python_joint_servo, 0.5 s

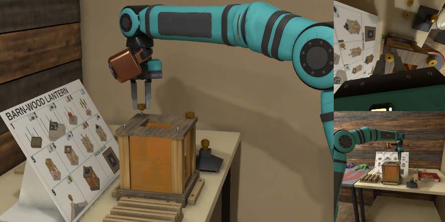R joints 22 14 76 0 89 -147, 751 -279 219, 0 0 -100, -82 -57 0, 23. Camera 160 847 518, 40 -88 -24, -91 -41 -2
arm.servo_j([0.383, 0.252, 1.324, -0.004, 1.561, -2.558])
arm.gripper.move(0.023)

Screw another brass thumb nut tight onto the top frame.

arm.servo_j([0.386, 0.251, 1.337, 0.003, 1.547, -2.103])
arm.gripper.move(0.013)
